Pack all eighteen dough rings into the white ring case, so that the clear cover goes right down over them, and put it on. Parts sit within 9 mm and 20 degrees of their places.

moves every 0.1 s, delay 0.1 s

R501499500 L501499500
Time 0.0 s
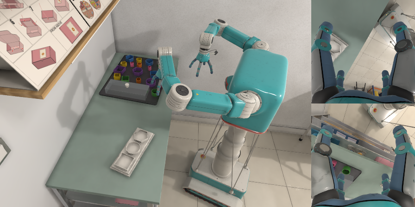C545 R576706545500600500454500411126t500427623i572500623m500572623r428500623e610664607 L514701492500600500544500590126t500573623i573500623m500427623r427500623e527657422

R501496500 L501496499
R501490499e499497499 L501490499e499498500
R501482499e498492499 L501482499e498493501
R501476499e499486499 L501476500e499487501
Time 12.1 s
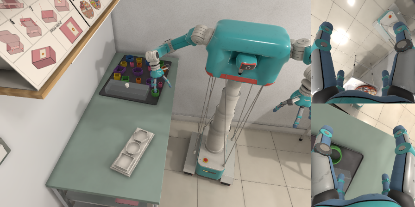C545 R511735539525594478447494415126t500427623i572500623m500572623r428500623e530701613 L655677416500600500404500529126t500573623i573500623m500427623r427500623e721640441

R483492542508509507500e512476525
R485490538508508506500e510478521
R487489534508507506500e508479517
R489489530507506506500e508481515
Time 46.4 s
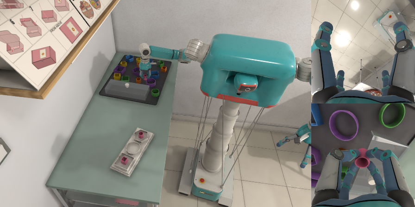C545 R484738565500600500435500424022t500482622i516500622m500518622r480500623e554703579 L641677369500600500404500528126t500573623i573500623m500427623r427500623e707640394

R494499446e474491503
R494499446e469492500
R495499446e465493497
R495499446e461493493
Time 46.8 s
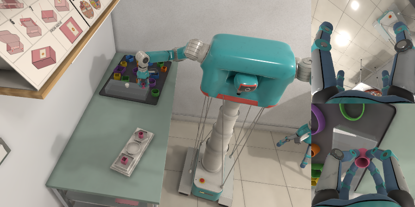C545 R482738541500600500435500424022t500482622i516500622m500518622r480500623e543700580 L641677369500600500404500528126t500573623i573500623m500427623r427500623e707640394

R494498446e456488491
R494498446e453488486
R495499447e453487482
R495499447e451484477
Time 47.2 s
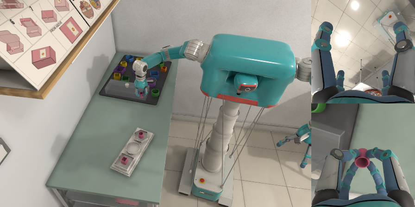C545 R479738516499600500435500424022t500482622i516500622m500518622r480500623e524696576 L641677369500600500404500528126t500573623i573500623m500427623r427500623e707640394

R495499446500500499500e455493468
R495499446e458497462
R495499446e461494460
R495498446
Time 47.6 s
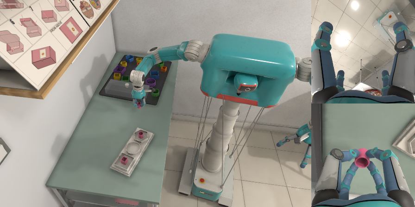C545 R477739492500600501435501424022t500482622i516500622m500518622r480500623e504692562 L640677369500600500404500528126t500573623i573500623m500427623r427500623e707640394

R495498446
R495499446
R495499446
R495498446t500510495i487500494m501488495
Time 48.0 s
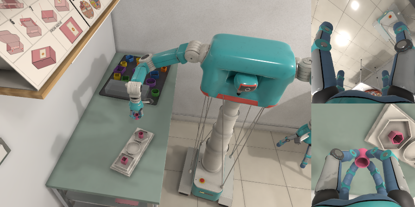C545 R474739468500600501435501424022t500482622i516500622m500518622r480500623e491693541 L640677369500600500404500528126t500573623i573500623m500427623r427500623e707640394

R495498446
R495499447
R495500447
R497505451
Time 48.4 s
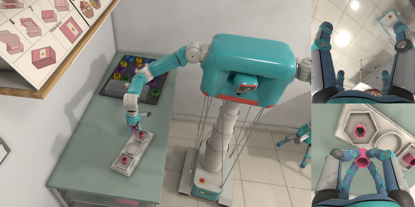C545 R472739445500600501434501425022t500482622i516500622m500518622r480500623e487695517 L640677369500600500404500528126t500573623i573500623m500427623r427500623e707640394

R497510459
R498513474
R499512488
R500507496
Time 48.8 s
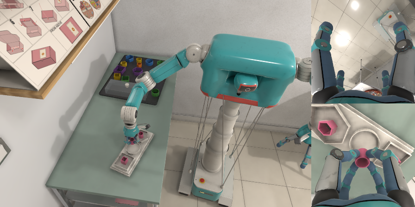C545 R471744429500600501434501425022t500482622i516500622m500518622r480500623e489697499 L640677369500600500404500528126t500573623i573500623m500427623r427500623e707640394

hold
hold
hold
R501501501
R503503501500500501500
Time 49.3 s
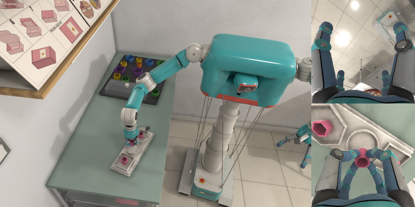C545 R471745428500600500434500425022t500482622i516500622m500518622r480500623e489697498 L640677369500600500404500528126t500573623i573500623m500427623r427500623e707640394

R503507501i487500493m501487494r517500491
R501511501
R500514501
R500514501
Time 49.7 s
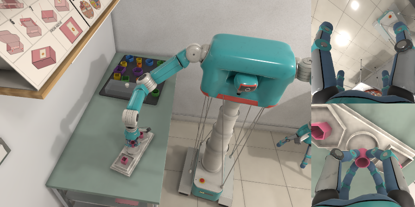C545 R471749428499600500434500425022t500482622i516500622m500518622r480500622e490699498 L641677369500600500404500528126t500573623i573500623m500427623r427500623e707640394

R500513501m501487494
R501511501m501487494
R501506500m501487494
R500501501m502487494
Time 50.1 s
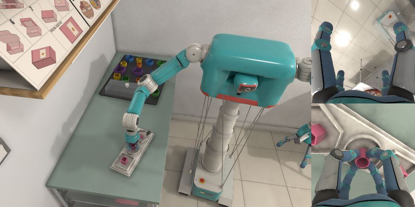C545 R471755429499600500434500425022t500482622i516500622m500518622r480500622e492701498 L640677369500600500404500528126t500573623i573500623m500427623r427500623e707640394

Rm502487494
Rm502487494
Rt500507497i490500496m501490496r513500495
Rt500502499i496500499m500497499r504500499
R500498500500499500500t500499500i501500500m500501500r499500500
Rt500498500i502500500m500502500r498500500
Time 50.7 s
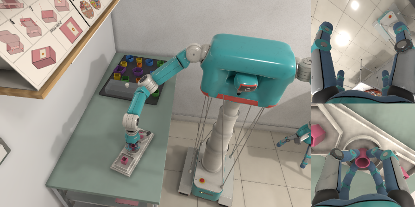C545 R471756429499600500435500424024t500482622i517500623m500519622r480500623e492701498 L641677369500600500404500528126t500573623i573500623m500427623r427500623e707640394

R500497501500500500500t500497500i503500500m500503500r497500500
R500490501t500496500i504500500m500504500r496500500
R500482502t500491500i511500500m500509500r492500500
R501471507
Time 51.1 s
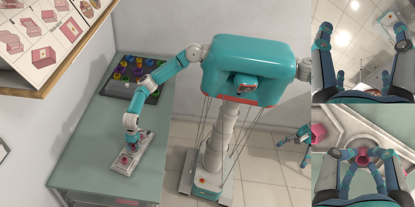C545 R471753429499600501435500424031t500478622i520500623m500523623r476500623e491701498 L640677369500600500404500528126t500573623i573500623m500427623r427500623e707640394

R503465516t500494500i508500500
R504471533500499500500
R506483547500498500500
R507492554500498500500
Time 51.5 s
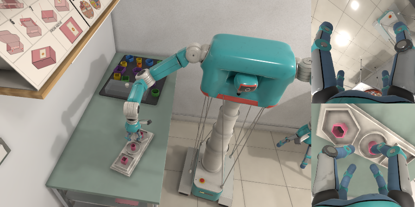C545 R473741439499600500436499423045t500470622i529500623m500529623r470500623e488697506 L640677369500600500404500528126t500573623i573500623m500427623r427500623e707640394

R507496555500498500500
R507498554500498499500
R507499554500498499500e510493553
R506500554500498500500
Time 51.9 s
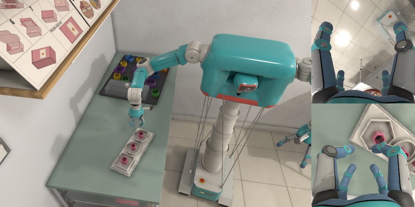C545 R476740462499600500438499421046t500470623i530500623m500530623r470500623e488694531 L640677369501600500404500528126t500573623i573500623m500427623r427500623e707640393

R505499555500498500500
R504499555501498500500
R504499554501498500500
R504499554500498500500
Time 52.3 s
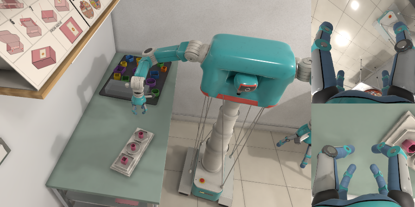C545 R478740486499600500441499419046t500470623i530500623m500530623r470500623e496689554 L640677369501600500404500528126t500573623i573500623m500427623r427500623e707640393

R503500555500498500500
R503500556501498500500
R503499555501498500500e539491536
R504499554500498500500e546504529
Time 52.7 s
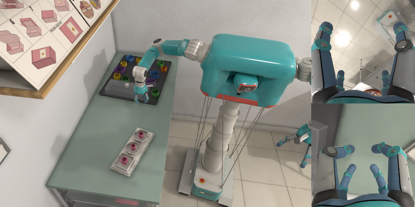C545 R479740510499600500444500417046t500470623i530500623m500530623r470500623e510683574 L641677369501600500404500528126t500573623i573500623m500427623r427500623e707640393

R506499554500498500500e552515523
R510499554500498500500e554517517
R513499552501498500500e553513513
R517500552501498500500e554513507
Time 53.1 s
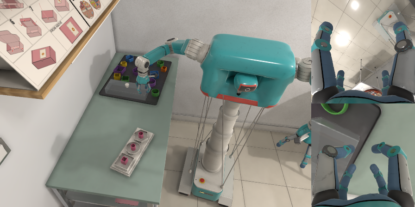C545 R483740534499600499446499416046t500470623i530500623m500530623r470500623e532687585 L640677369501600500404500528126t500573623i573500623m500427623r427500623e707640393

R520500550500498500500e553510504
R522499549500498500500e550510500
R523499549501497500500e547511495
R523500549e543509492
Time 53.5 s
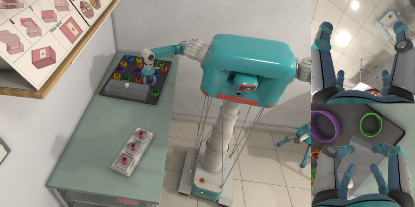C545 R492740556499600499449499414046t500470623i530500623m500530623r470500623e555692587 L641677369501600500404500528126t500573623i573500623m500427623r427500623e707640393

R522500549500498500500e538504493
R522499550500497500500e532504492
R522499550501497500500e526505491
R522500550501498500500e521502492
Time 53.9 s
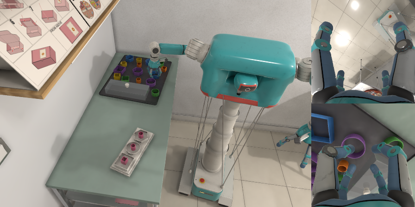C545 R502740578499600499452499412046t500470623i530500623m500530623r470500623e572694583 L641677369500600500404500528126t500573623i573500623m500427623r427500623e707640394

R521499550501498500500e516500494
R520499550500498500500e511499497
R520500550500498500500e506500498
R519500550501498500500e502499500
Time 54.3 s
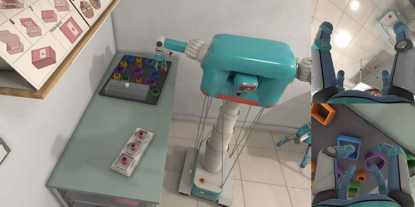C545 R511740600500600499455499411046t500470623i530500623m500530623r470500623e580695581 L641677369500600500404500528126t500573623i573500623m500427623r427500623e707640394

R519502550501497500500e499496503
R516508545e494502501
R513515536e492505500
R508518522500499499500e493504499
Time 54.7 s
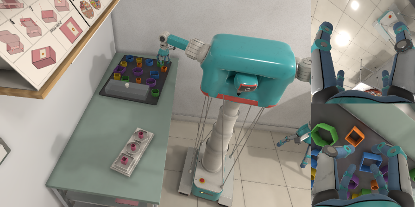C545 R519743621499600499458499409046t500470623i530500623m500530623r470500623e580694581 L641677369500600500404500528126t500573623i573500623m500427623r427500623e707640394

R503515510
R501509502
R501502500501500500500
R500499500
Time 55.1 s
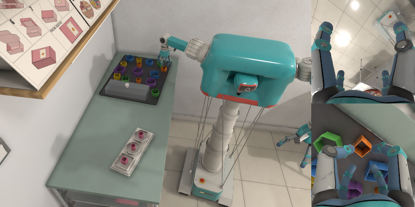C545 R520749625500600499458500409046t500470623i530500623m500530623r470500623e577696581 L641677369500600500404500528126t500573623i573500623m500427623r427500623e707640394

hold
hold
hold
hold
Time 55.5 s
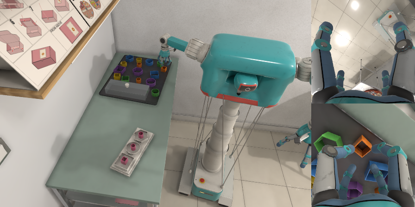C545 R520748625500600500458500409046t500470623i530500623m500530623r470500623e578696581 L641677369500600500404500528126t500573623i573500623m500427623r427500623e707640394

hold
hold
R499506501
R499513502e494510496
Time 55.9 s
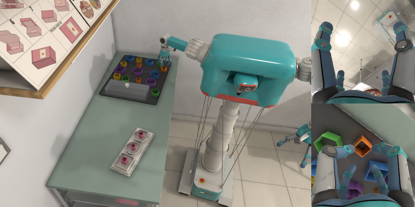C545 R520749625500600500458500409046t500470623i530500623m500530623r470500623e578696581 L641677369500600500404500528126t500573623i573500623m500427623r427500623e707640394

R499519502e492516492
R499523500e492514492
R500520500
R500514500
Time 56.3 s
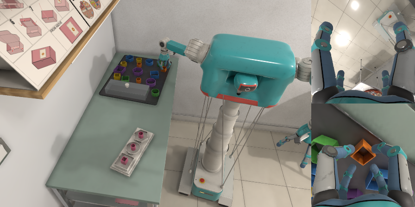C545 R519758625500600500458500409046t500470623i530500623m500530623r470500623e575701578 L640677369500600500404500528126t500573623i573500623m500427623r427500623e707640394

R500507500
hold
hold
hold
Rt500507500i493500500m500493500r508500500
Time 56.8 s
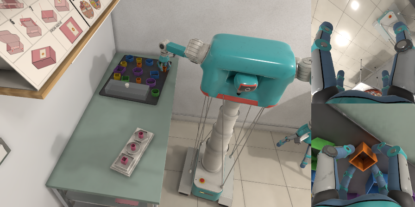C545 R519761626500600500458500409046t500470623i530500623m500530623r470500623e574702577 L641677369500600500404500528126t500573623i573500623m500427623r427500623e707640394

Rt500501500i498500500m500499500r502500500
Rt500504499i492500498m500493498r508500498
R500497501t500504500i496500500m500496500r505500500
R500490501t500503501m500497501
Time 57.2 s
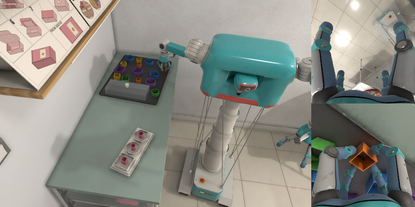C545 R519761626500600500458500409037t500474622i525500622m500525622r475500622e574702577 L641677369500600500404500528126t500573623i573500623m500427623r427500623e707640394

R500480500t500498501i502500501m500498502r498500501
R501468500t500502499i495500498m500496499r505500498
R499458497t500507497i489500495m500490495r512500495
R494459484t500511495i484500493m500485492r517500492e506494503
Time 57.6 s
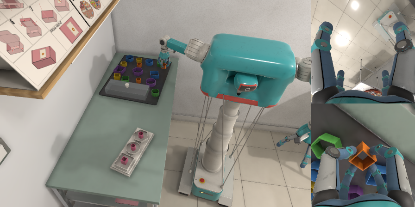C545 R520750626500600500458500409035t500475623i524500623m500523623r476500623e576699579 L641677369500600500404500528126t500573623i573500623m500427623r427500623e707640394

R487467468t500510496m500487494r515500493e504502497
R483481456e501509493
R481492451e498513491
R480498449e494516490
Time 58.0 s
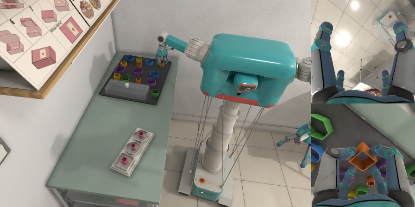C545 R514738610500600501458501409032t500476622i523500622m500522622r477500622e577699579 L641677369500600500404500528126t500573623i573500623m500427623r427500623e707640394

R480499449e490517490
R479499449e489511494
R479499450e488504500
R479499450e486499504
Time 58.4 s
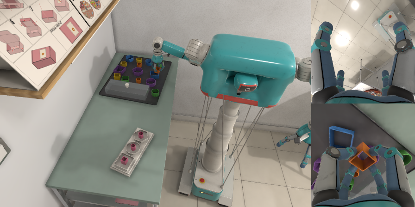C545 R505738588500600501458501409032t500476622i523500622m500522622r477500622e574705575 L641677369500600500404500528126t500573623i573500623m500427623r427500623e707640394

R479499449e482498506
R478498450e476499506
R478499450499501500500e471496507
R477499449e466493508
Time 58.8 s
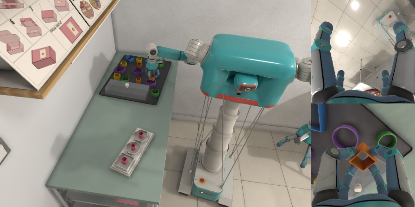C545 R495738565500600501458501409032t500476622i523500622m500522622r477500622e566705577 L641677369500600500404500528126t500573623i573500623m500427623r427500623e707640394

R478499450e461493506
R478499450e457491505
R480498449e454492500
R483498448e453490497
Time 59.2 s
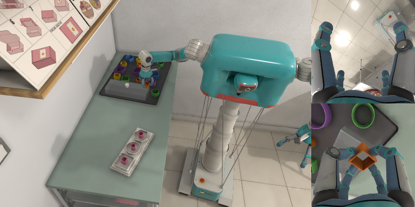C545 R486738543500600501458501409032t500476622i523500622m500522622r477500622e548702580 L641677369500600500404500528126t500573623i573500623m500427623r427500623e707640394

R486499447e451488493
R489499447e452489488
R491499446e450487484
R493498446e451487479
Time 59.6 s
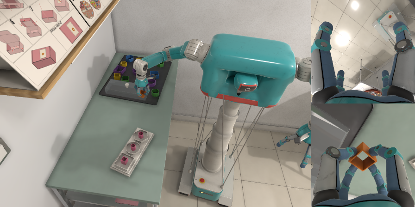C545 R480738519500600500458500409032t500476622i523500622m500522622r477500622e527697576 L641677369500600500404500528126t500573623i573500623m500427623r427500623e707640394

R494498446m500489495e452487473
R493499447e458495465
R493499446e463502459
R493498445e463496457
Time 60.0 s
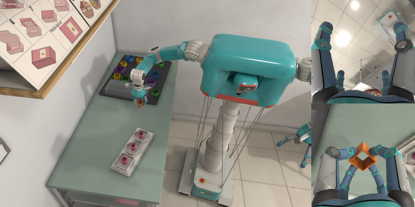C545 R477738495500600500457500410032t500476622i523500622m500522622r477500622e506692564 L641677369500600500404500528126t500573623i573500623m500427623r427500623e707640394

R493498446e467495455
R492498446
R492499446
R491499447
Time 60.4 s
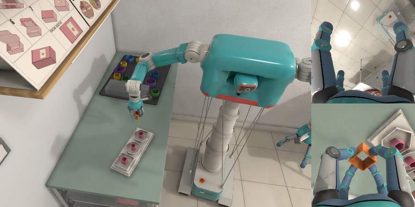C545 R473738471500600500457500410032t500476622i523500622m500522622r477500622e491692544 L641677369500600500404500528126t500573623i573500623m500427623r427500623e707640394

R491498447
R491498446
R490498446
R490498446
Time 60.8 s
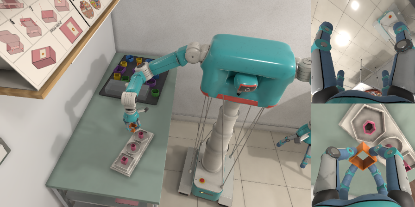C545 R469738447500600500457500410032t500476622i523500622m500522622r478500622e486694520 L641677369500600500404500528126t500573623i573500623m500427623r427500623e707640394

R490498446
R489499446
R489500448
R490504452
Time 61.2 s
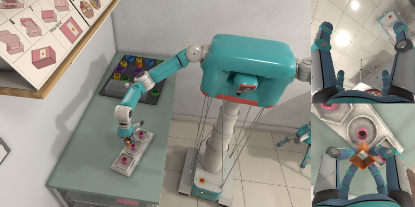C545 R464739423500600500457500410032t500476622i523500622m500522622r478500622e487693494 L640677369500600500404500528126t500573623i573500623m500427623r427500623e707640394

R491510459
R494513473
R497513487
R499508497t500510496m501489496
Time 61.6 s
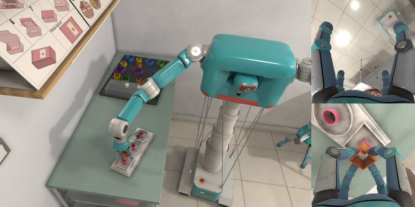C545 R460743408500600500457500410032t500476622i523500622m500522622r478500622e494688473 L641677369500600500404500528126t500573623i573500623m500427623r427500623e707640394

hold
hold
hold
hold
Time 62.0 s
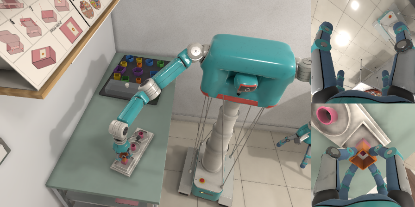C545 R460745407500600500457500410032t500476622i523500622m500522622r478500622e495688471 L641677369500600500404500528126t500573623i573500623m500427623r427500623e707640394

hold
hold
hold
hold
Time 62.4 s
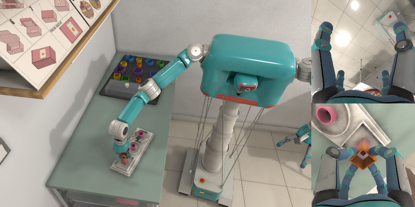C545 R460745407500600500457500410032t500476622i523500622m500522622r478500622e495688471 L640677369500600500404500528126t500573623i573500623m500427623r427500623e707640394

R501499502
R501501502
R501506501
R501511501
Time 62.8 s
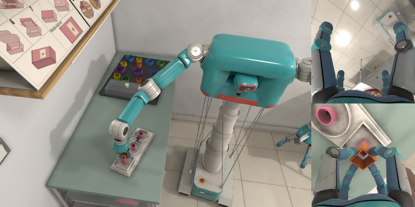C545 R460746407500600500457500410032t500476622i523500622m500522622r478500622e495688471 L640677369500600500404500528126t500573623i573500623m500427623r427500623e707640394

R501514501
R500514501
R500513501
R500511501
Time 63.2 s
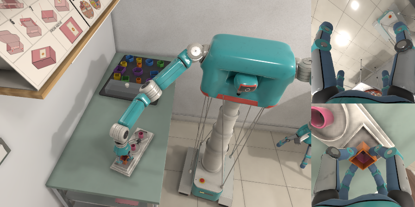C545 R460752407500600500457500410032t500476622i523500622m500522622r478500622e496690470 L640677369500600500404500528126t500573623i573500623m500427623r427500623e707640394

R500505501
R500500501i485501494m501489496r514501494
hold
Ri485501494m501489496r514501494
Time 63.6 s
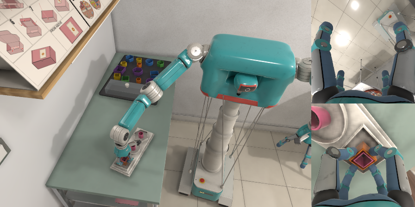C545 R460755407500600500457500410032t500476622i523500622m500522622r478500622e497690469 L640677369500600500404500528126t500573623i573500623m500427623r427500623e707640394

Rt500507497i489501496m501492497r511501496
Rt500503499i496500499m500497499r504500499
Rt500499500i501500500m500501500r499500500
Rt500498500i502500500m500502500r498500500
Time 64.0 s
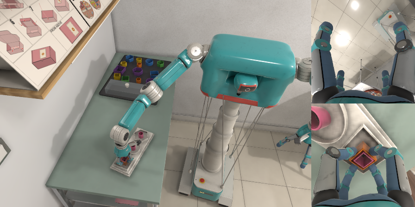C545 R460755407500600500457500410033t500476622i524500622m500523622r477500623e497690469 L640677369500600500404500528126t500573623i573500623m500427623r427500623e707640394

R500496501t500497500i503500500m500503500r497500500
R500490501t500496500i503500500m500504500r497500500
R501482502t500497500i503500500m500504500r496500500
R501472509i503500500m500504500r496500500
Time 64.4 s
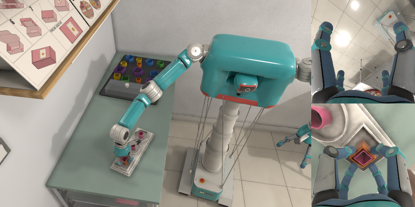C545 R460752407500600500457500410041t500472622i527500622m500526622r474500623e497690470 L640677369500600500404500528126t500573623i573500623m500427623r427500623e707640394

R501466518t500499500i503500500
R501472534t500499501m500503501r498500501
R503483547t500499501i502500501
R503492554
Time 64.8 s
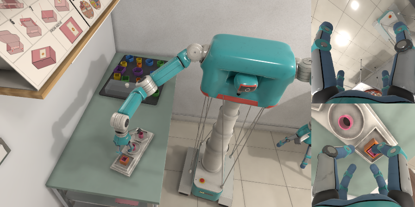C545 R461741418499600500457499410046t500470623i530500623m500530623r470500623e490691482 L641677369500600500404500528126t500573623i573500623m500427623r427500623e707640394

R503497555t500499500r499500500
R504499555
R503499555
R503499555500501499500
